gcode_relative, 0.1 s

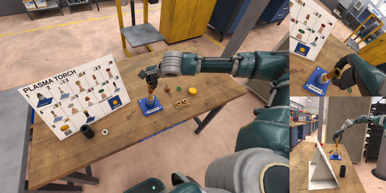R 504 -238 189, 1 2 -100, 100 0 1, 24, tips 16 25 125, 24 66 126, 7 64 125, -10 43 56, -22 42 51. Base. Head -24 53. Camera 121 -35 659, 55 -24 -80, -40 -92 0

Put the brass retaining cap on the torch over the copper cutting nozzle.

G91 G1 X0.4 Y0.2 Z-2.7 A0.0 B0.0 C0.0 S9.7
